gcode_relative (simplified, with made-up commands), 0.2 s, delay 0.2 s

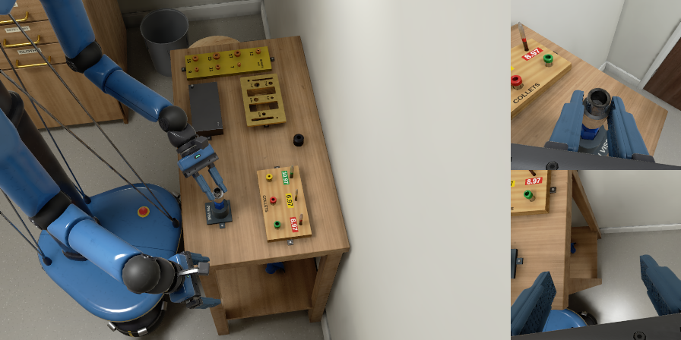R 500 -327 164, 47 27 -84, 42 -91 -6, 94. L 471 -67 116, 60 -63 -49, -72 -69 1, 29. Base. Camera 693 -716 1398, -9 49 -87, 99 14 -2

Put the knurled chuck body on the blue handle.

T2 G91 G1 X0.0 Y0.0 Z0.0 A0.0 B0.0 C0.0 S41.7
